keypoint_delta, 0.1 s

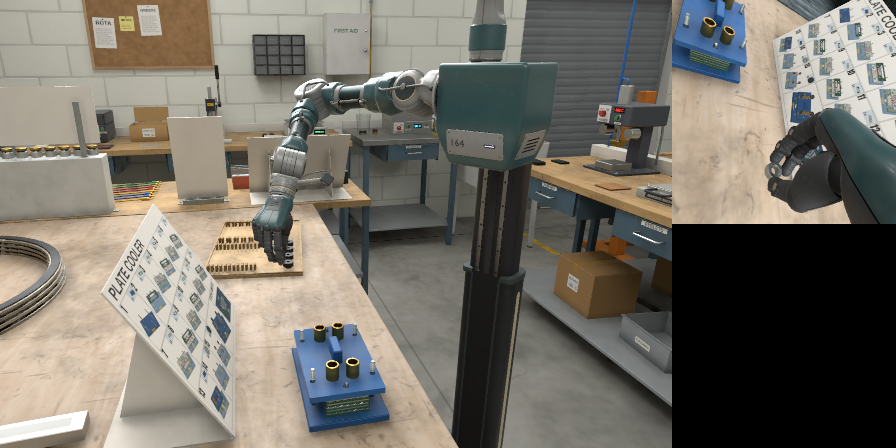R -132 421 1013, -1 100 -1, -32 -1 -95, 9, tips 14 33 125, 24 60 126, 6 53 125, -10 41 61, -22 41 55. Base. Camera 545, 0 32 95, 100 0 0

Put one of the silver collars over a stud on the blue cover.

R513496445496500493504501510t501505499i499495499m500499500r500500500l500500500 B500500500
